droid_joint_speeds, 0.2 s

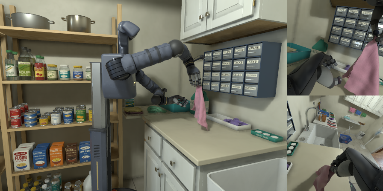R joints 112 -11 -102 66 90 -115 162, 549 44 1217, 27 1 -96, 3 -100 0, 0, tips 16 40 125, 21 52 126, 4 46 125, -13 47 122, -27 49 109. L joints 49 35 -96 128 -37 -114 148, 483 129 1066, 88 -20 -44, -39 -82 -41, 37, tips 15 -21 125, 21 -73 125, 4 -73 126, -12 -73 122, -28 -75 109. Torso joints 807. Base. Camera 288 -1078 1286, -9 99 -13, 100 10 1

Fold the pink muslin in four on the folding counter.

[0.00, 0.00, 0.00, -0.01, 0.00, 0.00, 0.00, 1.00, 0.000, 0.000, 0.000, 0.000, 0.000, 0.000, 0.000, 0.000, 0.000, 0.000, 0.000, 0.000, 0.000, 0.000, 0.000, -0.19, -0.12, 0.04, -0.24, -0.42, 0.05, -0.25, 0.61, 0.000, 0.000, 0.000, 0.000, 0.000, 0.000, 0.000, 0.000, 0.000, 0.000, 0.000, 0.000, 0.000, 0.000, 0.000, 0.000, 0.000, 0.000, 0.00]
